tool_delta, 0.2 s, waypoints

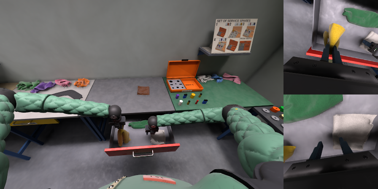R 83 878 379, -4 100 0, 100 4 7, 54. L -174 708 353, 0 100 0, 100 0 7, 11. Base. Head -5 44. Camera 1580, 0 70 71, 100 0 0

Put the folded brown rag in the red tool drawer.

R500501489503500498500 L500500500500500500496 B500500500 E499500
